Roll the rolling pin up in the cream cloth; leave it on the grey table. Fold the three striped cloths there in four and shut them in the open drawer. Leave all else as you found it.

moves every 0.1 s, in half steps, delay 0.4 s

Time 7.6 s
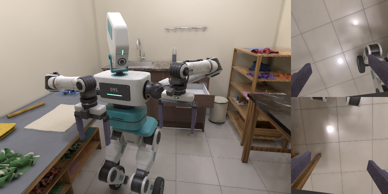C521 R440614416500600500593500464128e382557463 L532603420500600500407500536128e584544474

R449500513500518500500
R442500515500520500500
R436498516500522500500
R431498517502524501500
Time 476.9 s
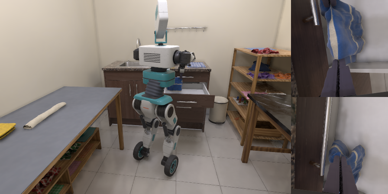C521 R605639778504589546485546412002e605559675 L571639784521589541485545412003e485555753

R494530459496500502500 L491528460497500500500
R495526461496500502500 L493526461496502502500
R495518473 L496518476
hold
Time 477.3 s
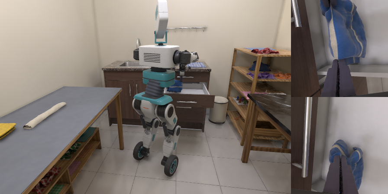C521 R604646772504589545485545412002e612558671 L570646777521589541485545412003e486559752

R500500500498500499500 L498500499
hold
hold
hold
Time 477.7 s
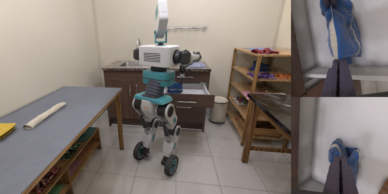C521 R602652763503590543485543411002e617557669 L568652769521590539485542411003e486560752

hold
R498514480497500500500 L496514482496498499500
R495528461492500501500 L493528461492500501500
R495532455490500503500 L492534453492500501500
R494532457490500503500 L492532455490500503500
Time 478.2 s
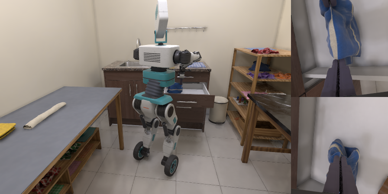C521 R602652763504590542485543411002e616557669 L568652769520590539485542411003e486560752

R494532457490500500500 L492532458490500503500
R495532458490500500500 L494532459490500503500
R495532461489500501500 L493532461489500501500
R494530462488502503500 L493528464489500501500
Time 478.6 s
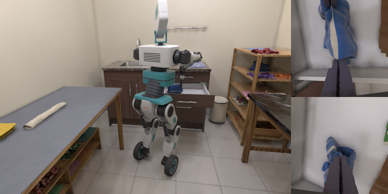C521 R601656756503592539485538409002e619558668 L567656762520592535485538409003e486563751

R494528465489502501500 L493528467489500501500
R496528469489500501500 L495528468489500501500
R497526475488500503500 L494526475488500503500
R496522482486500502500 L496522482486500504500
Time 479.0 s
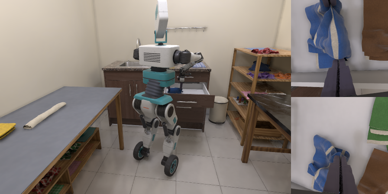C521 R600664747502595532485532406002e620560666 L566664753519594528485531406003e487567751

R498520486484500500500 L497520485485500503500
R498520486483500502500 L497520485485500503500
R497520488485500503500 L497520488483500502500
R499520489485500503500 L497518488483500502500
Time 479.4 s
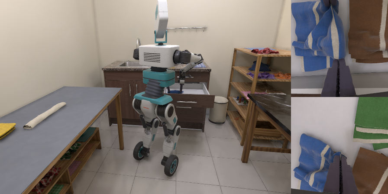C521 R599670741500597523484523404002e620563666 L564670746518596520484522404003e487571750

R499518489483500502500 L497518490485500503500
R500516490484500500500 L497516490485500503500
R499510494490500500500 L499508494490500503500
hold
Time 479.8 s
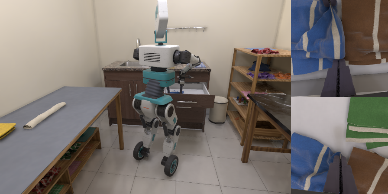C521 R598673738498599513484512402002e615568668 L564674743516598510484512402003e488573749

hold
hold
R502500501500500500510 L499500502500500500510
R500500503500500500516 L500500503500500500516
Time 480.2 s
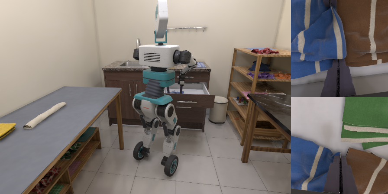C521 R598677736497600501484500401002e608573670 L564677741514599498484500401003e488575748

R500500503 L501500506
R501498506500500500518 L501498506500500500518
R502488507 L501488506
R499474507 L502474507
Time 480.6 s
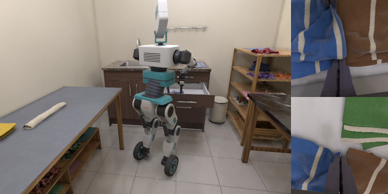C521 R598677736497600501484500401002e608573670 L564677741514599498484500401003e489575748

R501460506 L502460507
R501452506 L502452507
R503444510 L501444508
R501438511 L501436508
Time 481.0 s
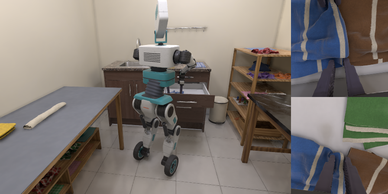C521 R598676737497600501484500401020e607573670 L564676742514599498484500401021e488574748

R503428510 L501428511
R501422511 L503422512e490456510
R501422511 L503422512
R503428510 L503428510
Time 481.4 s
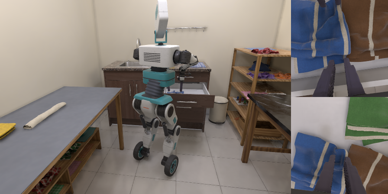C521 R598666739497600501484501401020e611566671 L564666744514599498484500401021e486569750

R501440508 L501440508
R499454507 L501456506
R499476504 L502476504
hold
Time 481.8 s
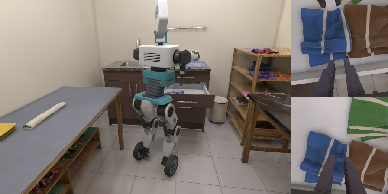C521 R599647741497600501484501401020e614556671 L565647747514599498484500401021e483561752

R500500500
L500500500
R502502501 L500502503
R501512508504500501500 L504510511503500500500
